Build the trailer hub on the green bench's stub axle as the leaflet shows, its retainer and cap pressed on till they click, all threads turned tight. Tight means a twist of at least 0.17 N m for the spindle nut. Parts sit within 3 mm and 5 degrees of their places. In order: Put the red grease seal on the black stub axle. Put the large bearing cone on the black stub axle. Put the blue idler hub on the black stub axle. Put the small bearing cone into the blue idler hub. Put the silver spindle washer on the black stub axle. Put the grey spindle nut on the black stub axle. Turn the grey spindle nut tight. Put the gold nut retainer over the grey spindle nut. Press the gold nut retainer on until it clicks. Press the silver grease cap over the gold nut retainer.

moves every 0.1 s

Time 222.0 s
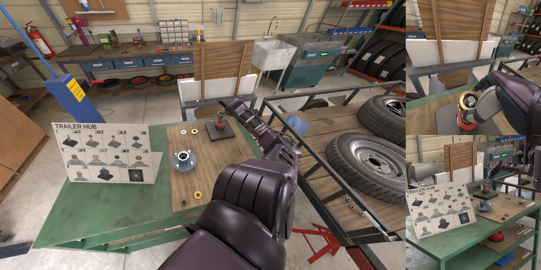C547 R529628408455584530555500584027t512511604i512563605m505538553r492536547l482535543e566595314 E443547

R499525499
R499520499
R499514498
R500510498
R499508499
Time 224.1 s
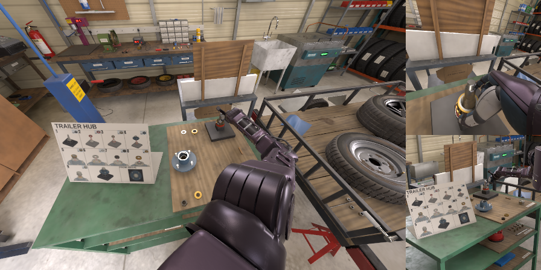C547 R530637407455584530555500584040t513503604i512575605m505537562r492534554l482533549e565598312 E443547

R513473490r500500501l500500501
R512465486499498500500r500500501l500500501
R506458482499495500500e521482490
R495460475499491499500
R483470467500489499500
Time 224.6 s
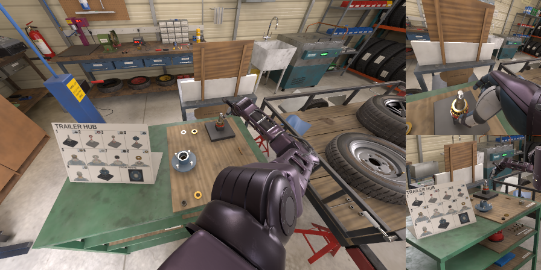C547 R533620398454585525548500588040t513504605i512575605m505537562r492534555l482533550e574592307 E443547

R472485461499487499500
R466498460499486499500e508502487
R462507462499485499500e506502490
R461513464499485499500
R461516465499485499500
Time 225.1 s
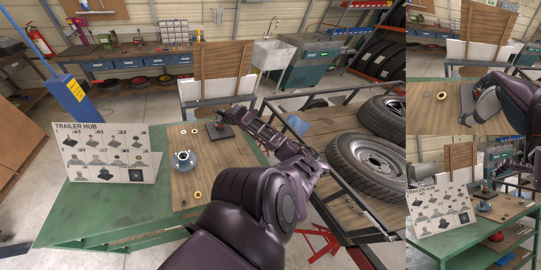C547 R516620379451586513525500597040t513504604i512575605m505537562r492534555l482533550e578593301 E443547

R461518465499484499500
R461519465499484499500
R461520466500485499500e496504501
R462520467500486499500
R462521468500486499500
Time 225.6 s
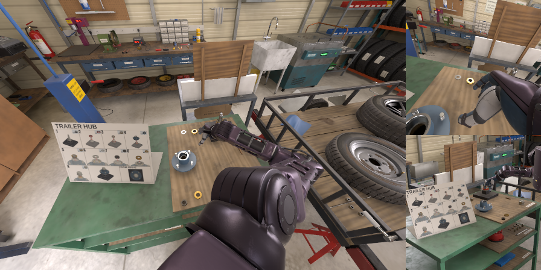C547 R497631361451587500499499600040t513504605i512575605m505537562r492534555l482533550e576597300 E443547

R463520468499488499500
R466519469499490499500
R472515474500492499500
R479510480
R487505488500498500500
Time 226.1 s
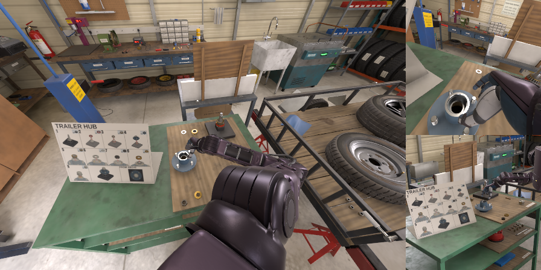C547 R484638348453588494486500599040t513504604i512575605m505537562r492534555l482533550e570604301 E443547

R494502494
R498501498
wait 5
R500500500
hold
hold
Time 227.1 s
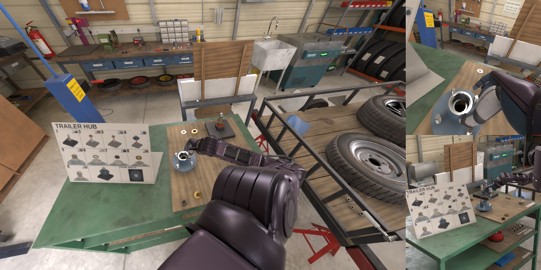C547 R482639347453588493485500599040t513504605i512575605m505537562r492534555l482533550e569605301 E443547

hold
Ri500501500m500500501
Rt500497500i502504500m500500510
Rt500492500i505509500m499508527
Rt500488499i505512499m499531539
Rt500489499i505507500m500550532
Ri503506499m501539516
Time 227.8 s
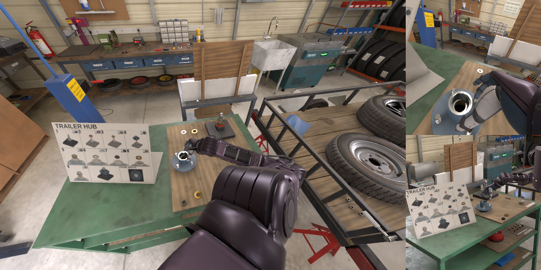C547 R482639347453588493485500599071t513492604i518587605m504563603r492534555l482533550e569605301 E443547

Rm501524502
Rm501510499
hold
hold
R495505498t500508501i500495501m500495500e497501502
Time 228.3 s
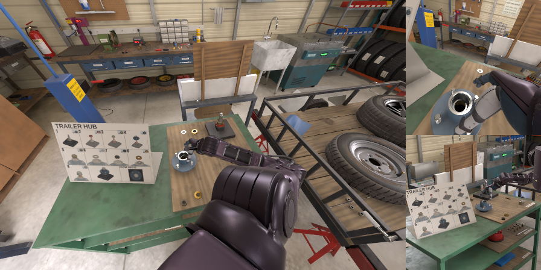C547 R482639347453588493485500599081t513490603i519589604m505589605r492534555l482533550e569605301 E443547

R490511497m500495500
R488517497i500494501m500495500
R489519498i501498500m500499500
R492517498t500507501i500496501m500497500l501500500
R496512499t500500501i500498500
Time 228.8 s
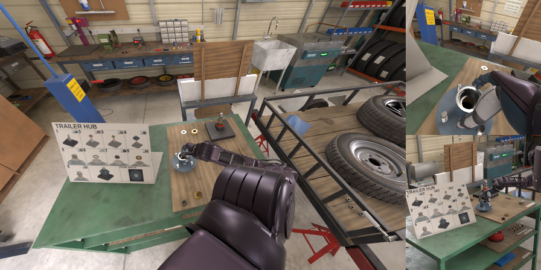C547 R478647346453588493485500599072t513499604i520582606m505583605r492534555l482533550e565610299 E443547

R498506499t500499500
hold
hold
Rt500504500i500495500m500494500
Rt500511500i500489500m500488500
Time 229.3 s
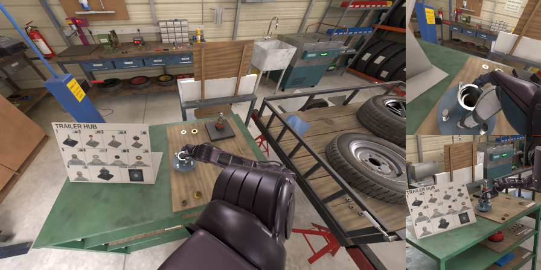C547 R478648346453588493485500599069t513499605i520580606m505580605r492534555l482533550e564611299 E443547

Rt500511500i500489500m500488500
Rt500510500i500489500m500488500
Rt500510500i500489500m500491500
Rt500506500i500498500m500497499
Rt501521497i499492499m500491497r500500498l500500498
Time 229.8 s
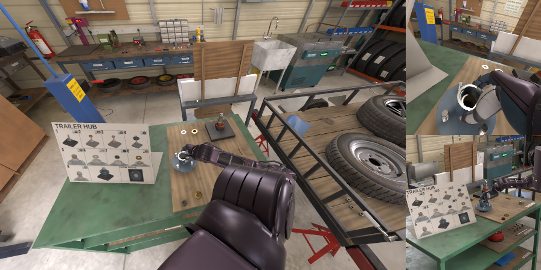C547 R478648346453588493485500599050t513507605i520569606m505569606r492534555l482533550e564611299 E443547

Rt502535491i499486497m499484495
Rt503537490i498483497m499482495r500500497l500500498
Rt503538488i498480496m499479494l500500498
Rm500479494r500500498
Rr500500498l500500498
Rr500500498
R500499500
R500495500r500500498l500501498
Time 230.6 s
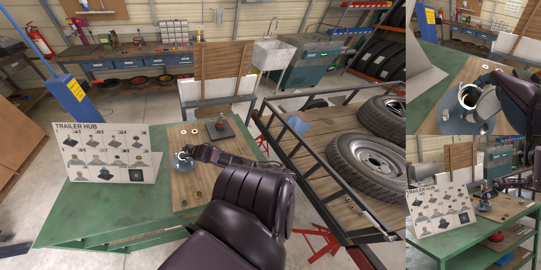C547 R478648346453588493485500599047t513510605i520569605m505569605r492534550l482533545e564611299 E443547

R500491500
R501485501
R502478503r500501498l500501499
R506472507
R511465511
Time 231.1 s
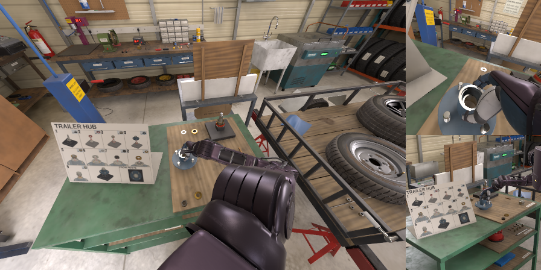C547 R479643347453588493485500599047t510510604i519568605m505570605r492535548l482535543e566608301 E443547

R516462517t508538488r499501499e515472516
R519463521e516470515
R521466523e514471512
R521467524e513474509
R522467525e511476508
